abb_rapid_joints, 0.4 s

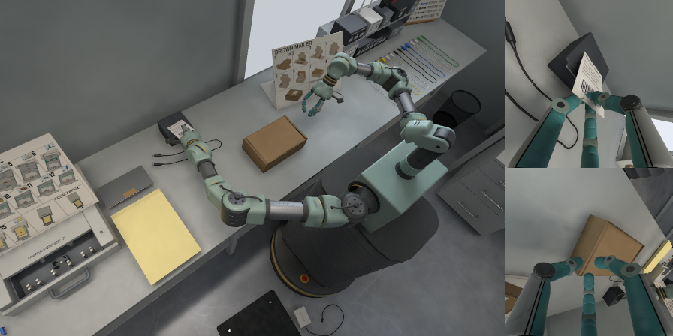R joints 86 40 -76 99 -99 93 123, 489 -90 157, -9 50 -86, 6 86 50, 22, tips 0 -19 147, 16 9 147, -16 9 147. L joints 96 58 -113 74 -84 21 0, 713 427 113, 79 -21 -58, 59 -1 81, 0, tips 0 13 145, 6 0 147, -5 1 148. Torso joints 295. Base. Camera 37 757 1190, 31 -38 -87, -61 -78 12
T_ROB_R: MoveAbsJ [86.1,39.8,-76.0,99.4,-99.5,93.5,123.2], vmax, fine, tool0;
T_ROB_R: g_MoveTo 21.6;
T_ROB_R: Set_thumb [0.0,-19.0,147.0];
T_ROB_R: Set_index [16.2,9.0,146.8];
T_ROB_R: Set_middle [-16.4,9.4,146.8];
T_ROB_L: MoveAbsJ [95.8,58.2,-113.5,74.2,-84.2,20.9,-0.3], vmax, fine, tool0;
T_ROB_L: g_MoveTo 0.0;
T_ROB_L: Set_thumb [0.0,12.7,144.8];
T_ROB_L: Set_index [5.6,0.2,147.4];
T_ROB_L: Set_middle [-4.9,0.9,147.5];
Set_torso [294.8];
Set_base [0.0,0.0,0.0];

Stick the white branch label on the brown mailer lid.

T_ROB_R: g_MoveTo 22.1;
T_ROB_R: Set_thumb [0.0,-18.5,146.4];
T_ROB_R: Set_index [16.9,9.2,147.2];
T_ROB_R: Set_middle [-16.8,9.5,147.0];
T_ROB_L: MoveAbsJ [114.2,62.1,-120.3,88.2,-96.5,39.8,10.4], vmax, fine, tool0;
T_ROB_L: g_MoveTo 10.1;
T_ROB_L: Set_thumb [0.0,2.7,139.8];
T_ROB_L: Set_index [-15.4,9.2,133.4];
T_ROB_L: Set_middle [17.0,9.9,133.5];
Set_base [0.1,0.1,0.0];
